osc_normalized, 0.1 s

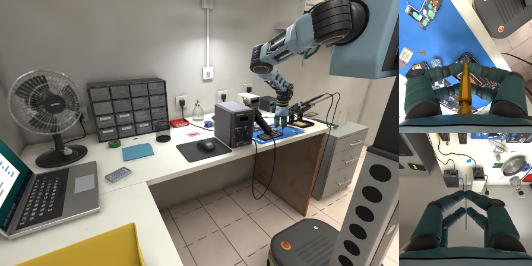R 473 -220 1169, 57 0 -82, 0 100 0, 0, tips 19 -7 130, 19 6 130, -19 9 130, -19 -7 131. L 406 -22 788, 0 -1 -100, -75 66 0, 4, tips 19 10 108, 19 -10 109, -19 -5 107, -19 6 107. Base. Camera -331 857 1214, 82 -42 -39, -46 -89 -2

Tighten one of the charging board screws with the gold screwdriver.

[0.000, 0.000, 0.000, 0.000, 0.000, 0.000, 1.00, 0.000, 0.000, 0.000, 0.000, 0.000, 0.000, 0.000, 0.000, 0.000, 0.000, 0.000, 0.000, 0.000, 0.000, 0.000, 0.000, 0.000, 0.000, 1.00, 0.000, 0.000, 0.000, 0.000, 0.000, 0.000, 0.000, 0.000, 0.000, 0.000, 0.000, 0.000, 0.000, 0.000, 0.000]
